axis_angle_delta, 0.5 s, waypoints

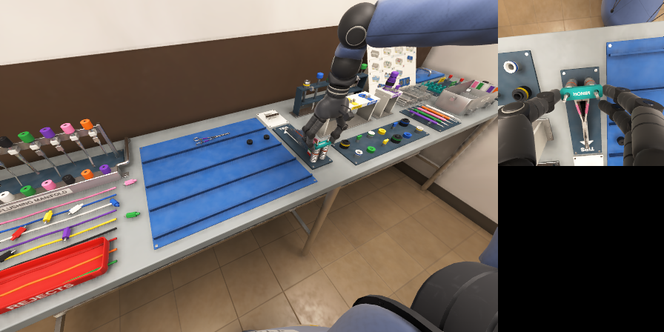R 641 -428 89, 0 1 -100, -5 100 1, 68, tips 0 -46 177, 15 46 179, -15 43 178. Base. Head -14 44. Camera 135 -27 538, 69 -17 -70, -24 -97 0

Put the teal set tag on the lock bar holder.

position: 0.0 0.0 0.6; rotation: -0.78 -0.63 0.00 0.8; gripper: 4.9; thumb: 0.0 1.1 -0.1; index: 0.0 -1.1 -0.2; middle: 0.0 -0.8 -0.1
head: 0.1 0.0
